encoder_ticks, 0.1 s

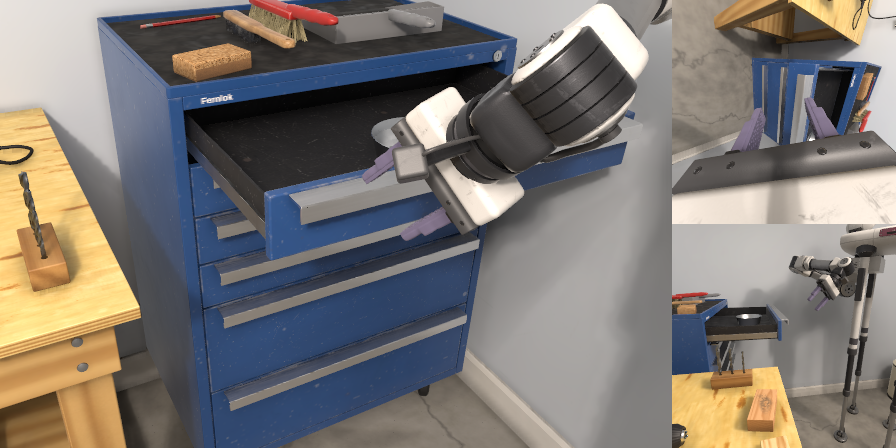R joints -38 113 -83 126 -110 97 9, 232 490 324, 40 58 -71, 26 67 70, 56. Torso joints 562. Camera -328 404 628, 83 22 -51, 27 -96 3
1614,3332,1100,3485,797,3153,2156,56,562

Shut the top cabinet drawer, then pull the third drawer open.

1629,3336,1021,3514,672,3155,2239,56,562
